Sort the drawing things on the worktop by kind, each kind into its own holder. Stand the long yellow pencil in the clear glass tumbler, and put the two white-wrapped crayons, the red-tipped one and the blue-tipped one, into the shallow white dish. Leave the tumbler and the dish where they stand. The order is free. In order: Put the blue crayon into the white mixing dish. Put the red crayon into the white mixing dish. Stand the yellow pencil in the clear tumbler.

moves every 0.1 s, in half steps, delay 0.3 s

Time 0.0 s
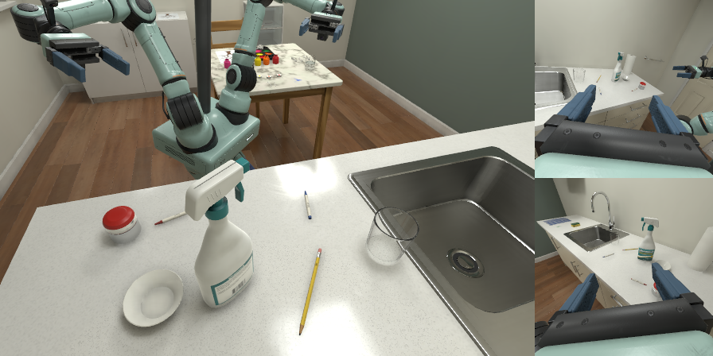C542 R411553392582529451455482413094e395542488 L535552470465507407407492535094e490536559

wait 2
R502504496498498504500
R506510492496494509500
R513520486490488518500
R518530479487482525500
R524538475481476533500e495488461
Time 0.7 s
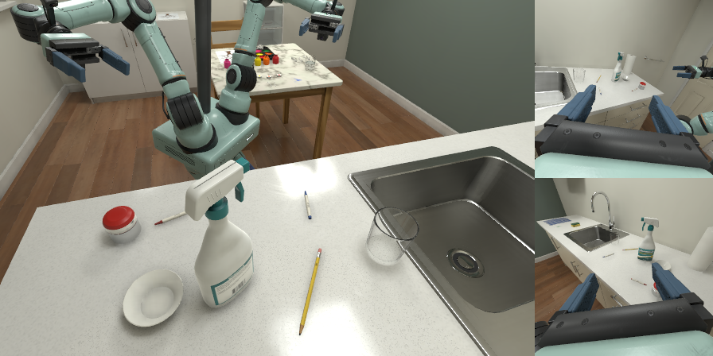C542 R411554392582529451455481413094e395542488 L535552470465507407407492535094e490536559

R530546471478468541500e495484450
R534554467473460547500e496484442
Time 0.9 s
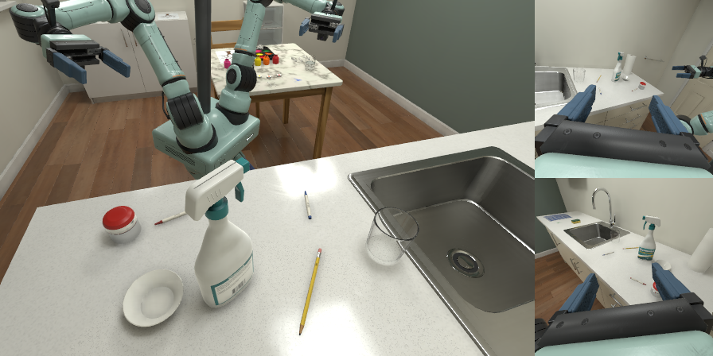C542 R412555391582533454460477412094e394541486 L535552470465507407407492535094e490536559

R539562464467452553500e495484435
R542568461462442558500e498484428
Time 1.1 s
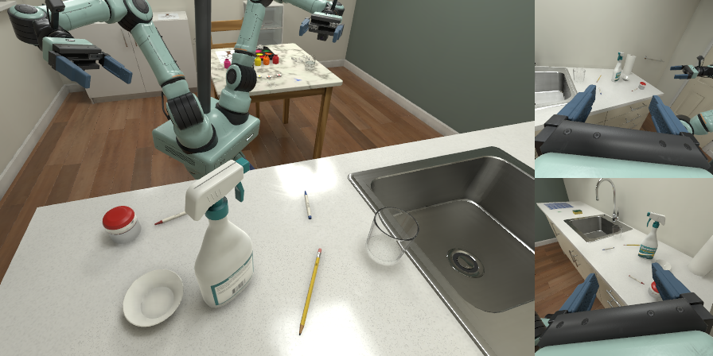C542 R414558389582538457468469410094e394540482 L535552470465507407407492535094e490536559

R548574459457432560500e501484420
R551576456454422563500e505484411
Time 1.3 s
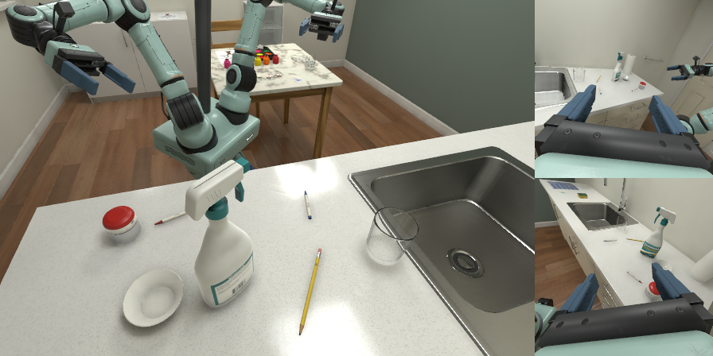C542 R417563386581547464483459410094e393539477 L535552470465507407407492535094e490536559

R555578456449412563500e511484407
R557576457445400564500e519486404
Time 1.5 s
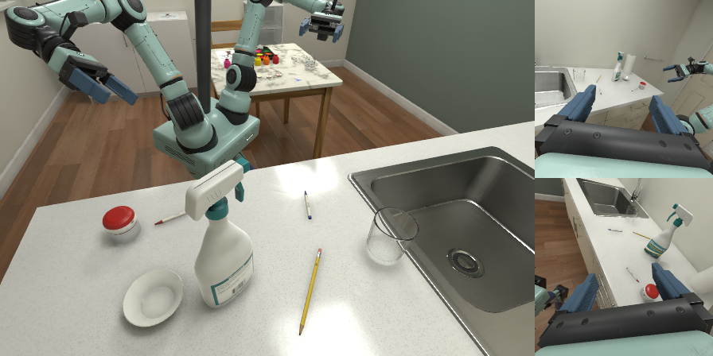C542 R419567384579554469499452412094e393538474 L535552470465507407407492535094e490536559

R564576457443388563500e528488403
R567572455441378562500e536490400
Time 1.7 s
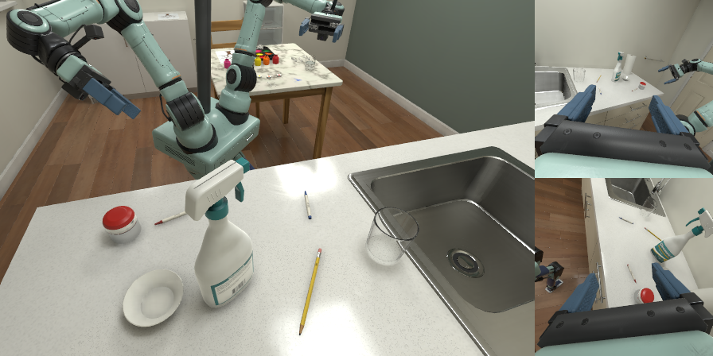C542 R423573380574564478525444421094e393537467 L535552470465507407407492535094e490536559

R574566453443370558500e546494402
R581560452444362556500e553496405
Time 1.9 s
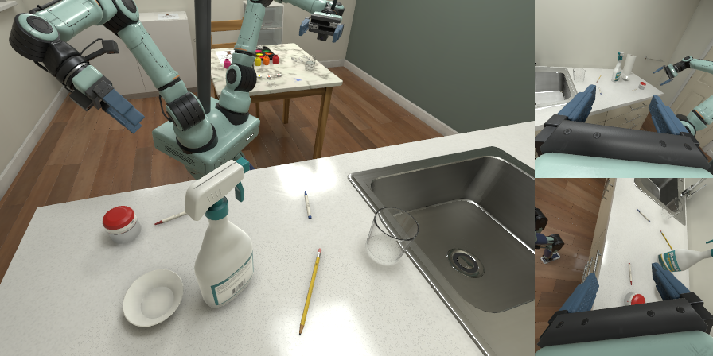C542 R428581376563577488561442446094e395535455 L535552470465507407407492535094e490535559

R588554452445356553500e562498411
R596546454446350551500
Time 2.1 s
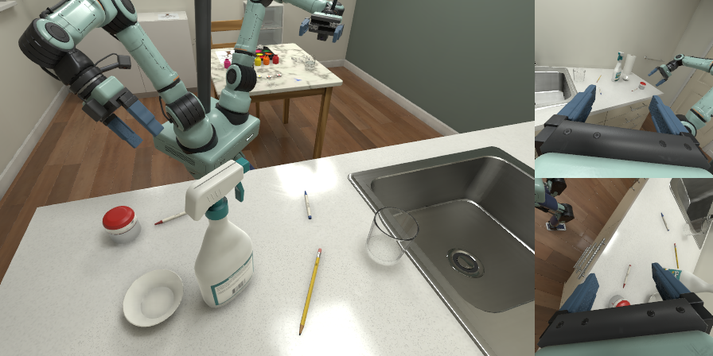C542 R434586372551586495583449479094e397535447 L535552470465507407407492535094e490535559

R604538455448348550500
R613532459453346550500
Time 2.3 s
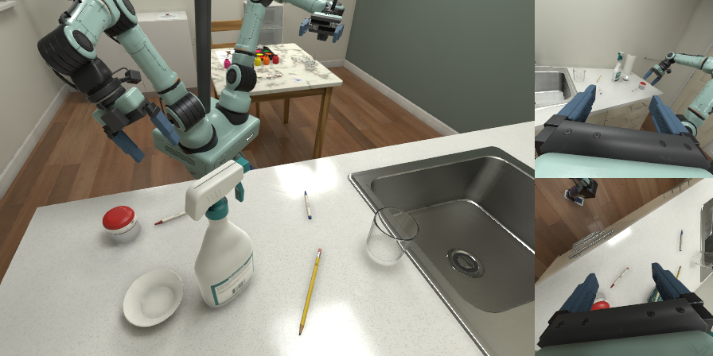C542 R440591368538593499591463520094e402535440 L535552470465507407407492535094e490536559

R621524465456346547500
R630516470461348546500
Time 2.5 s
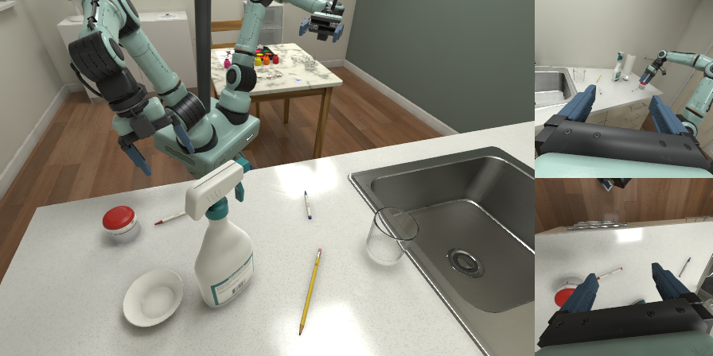C542 R447595364524597499578481559094e407535433 L535552470465507407407492535094e490535559

R635508479463352545500
R639502485463358545500
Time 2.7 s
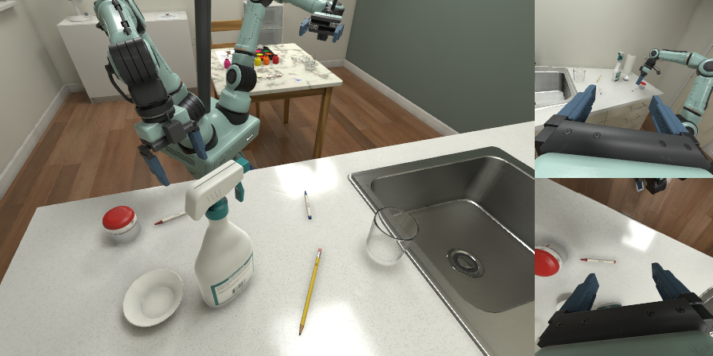C542 R456598360512599494548500588094e414535428 L535552470465507407407492535094e490535559

R639498494466366544500
R640494503469374543500
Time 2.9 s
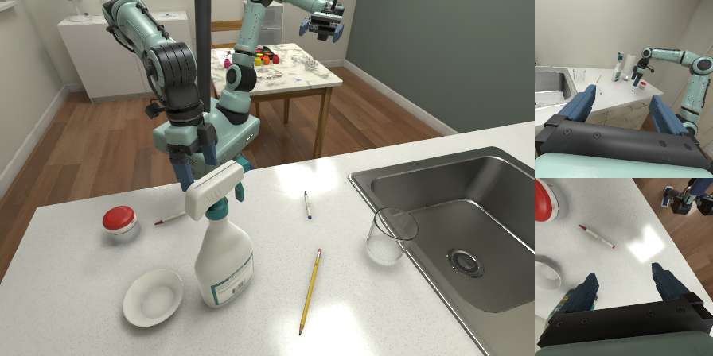C542 R466599358503599487507513599094e421535424 L535552470465507407407492535094e490535559

R634492511469382541500
R629490518472392540500
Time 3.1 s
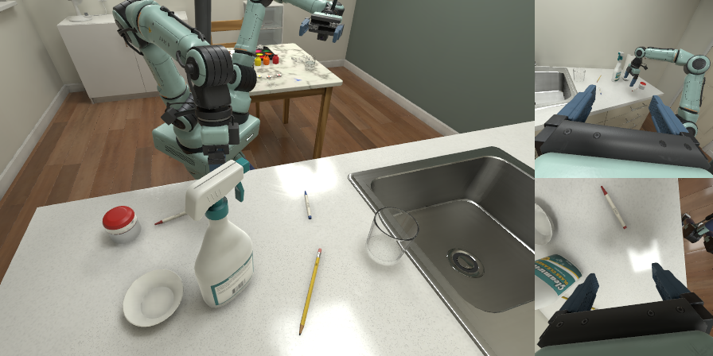C542 R477599356497597477467520592094e428536422 L535552470465507407407492535094e490535559

R618490524474404537500
R606488526475416533500
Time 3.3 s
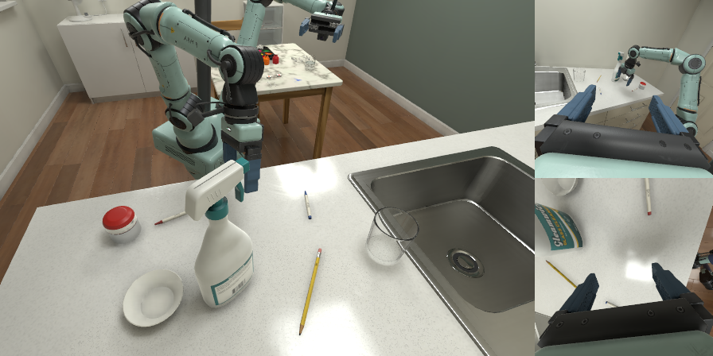C542 R486599356495595470442521578094e431536422 L535552470465507407407492535094e490535559

R593488526479428528500
R579490525482440523500e540504513
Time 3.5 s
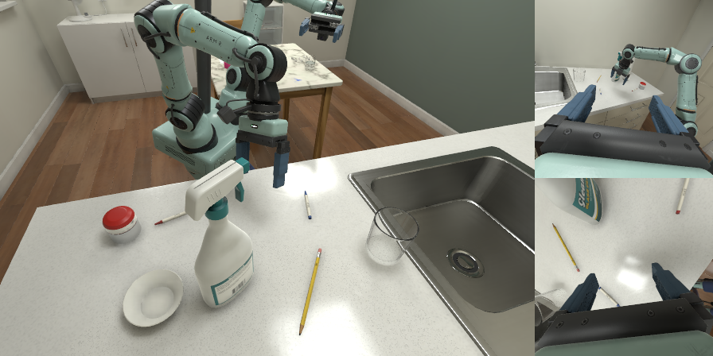C542 R499598357495591460414517549094e440538421 L535552470465507407407492535094e490535559

R564492523485454520500
R547494518487466514500
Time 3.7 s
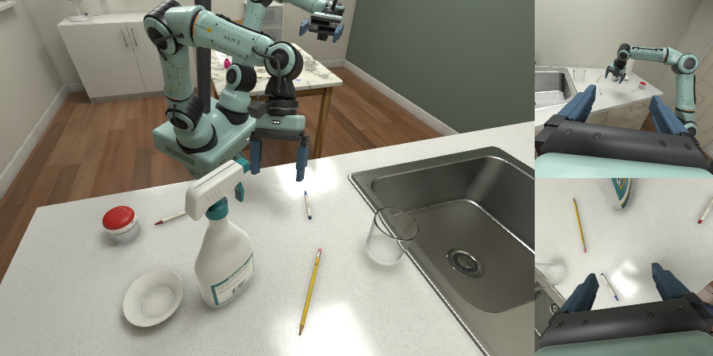C542 R507597359497588453404511527094e444538421 L535552470465507407407492535094e490535559

R529496512492478508500
R515498506
